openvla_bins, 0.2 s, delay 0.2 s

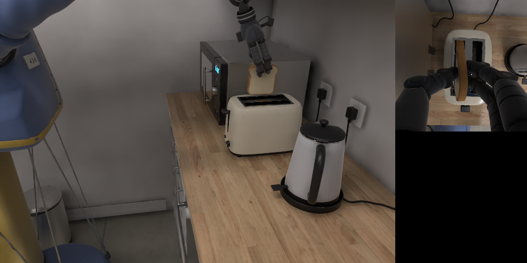R 229 -224 1093, 36 81 46, 14 44 -89, 5, tips 0 -14 177, 15 14 178, -15 13 178. Camera 594, 0 -89 -45

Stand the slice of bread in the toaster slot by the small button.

127 141 134 128 128 128 7 128 128 128 128 128 128 128 128 128
